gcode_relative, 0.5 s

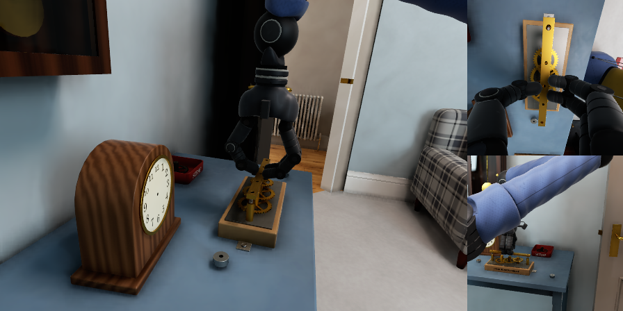R 598 -104 89, 0 0 -100, -98 -19 0, 8, tips 0 -17 159, 15 14 160, -15 14 161. Base. Camera 443 401 299, 38 -87 -32, -91 -42 7

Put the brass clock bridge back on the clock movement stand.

G91 G1 X0.6 Y-0.1 Z-11.5 A-0.1 B-0.2 C-0.4 S0.0
